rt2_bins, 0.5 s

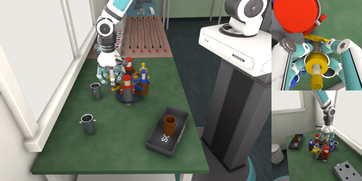R 577 -157 125, 0 0 -100, 89 -45 0, 39, tips 0 -26 146, 25 -7 145, 16 23 146, -17 23 146, -26 -8 147. Base. Camera 730 601 615, -27 -76 -59, -94 35 -3

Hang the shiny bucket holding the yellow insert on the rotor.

0 128 128 120 128 128 128 190 128 103 143 158 121 149 149 154 152 109 155 152 94 119 153 128 128 128
